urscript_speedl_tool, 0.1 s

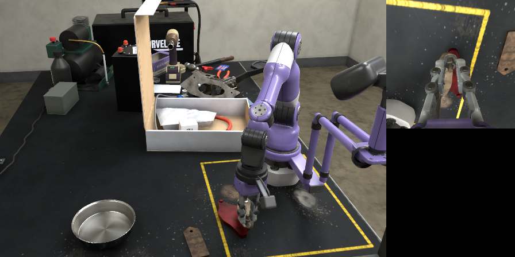R 126 587 654, 0 100 1, -96 0 -30, 15. Camera 658, 0 48 88, 100 0 0

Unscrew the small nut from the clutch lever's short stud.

speedl(in_tool([0.000, 0.000, 0.000, -0.01, -0.01, -2.21]), a=5)
rq_move(225)
